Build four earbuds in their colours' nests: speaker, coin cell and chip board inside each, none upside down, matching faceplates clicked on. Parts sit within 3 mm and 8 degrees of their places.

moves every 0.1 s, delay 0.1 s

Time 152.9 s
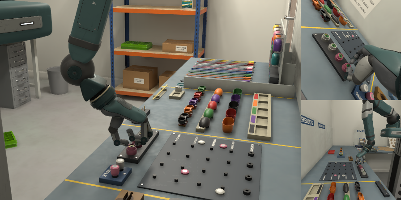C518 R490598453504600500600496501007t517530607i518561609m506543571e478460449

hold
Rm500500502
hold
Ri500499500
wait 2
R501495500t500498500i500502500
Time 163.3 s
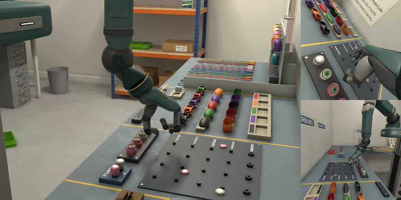C518 R510595462500600500600500508015t517526606i517568608m506544574e475454457

R524500452500511499500
R523500452499510500500
R523500451499510500500
R523500452500510500500
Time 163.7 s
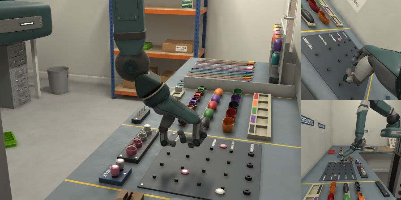C518 R520595442500600500600500492015t517526606i517568608m506544574e476455443

R523500452500510500500
R523499452500509500500
R523500453499508499500
R519506460499507499500
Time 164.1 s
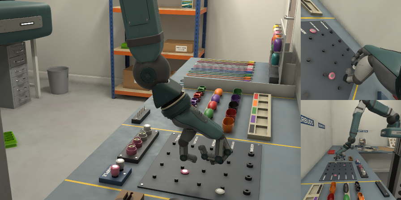C518 R530594422500600500598500478015t517526606i517568608m506544574e475457432

R514511469500505500500
R508513481500503500500
R504513491
R501509497
